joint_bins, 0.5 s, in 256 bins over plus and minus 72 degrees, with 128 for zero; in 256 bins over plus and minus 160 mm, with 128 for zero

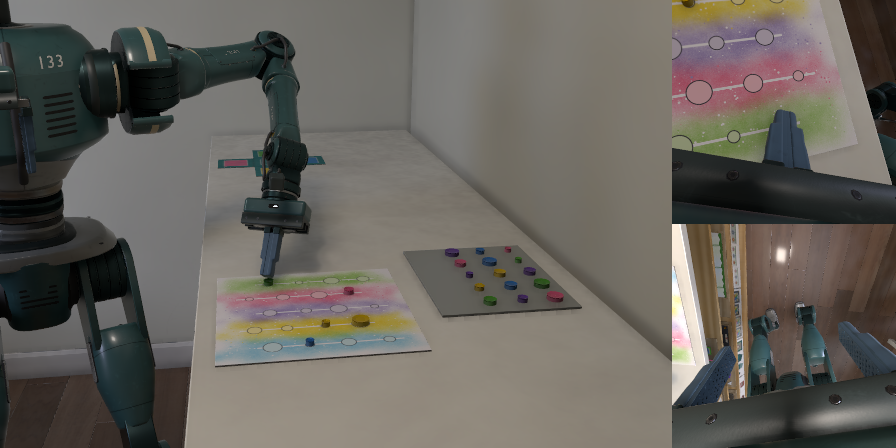R joints 113 28 -85 112 -65 96 -94, 347 -61 281, 0 0 -100, 0 -100 0, 110. L joints 81 121 -118 136 -91 31 -38, 251 354 31, 44 -38 -82, -66 -75 -1, 0. Torso joints 419. Base. Camera 1334 -53 510, -85 42 -33, 45 90 0

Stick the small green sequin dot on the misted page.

128 128 128 128 128 128 128 255 128 126 125 126 127 125 128 0 128 128 128 128
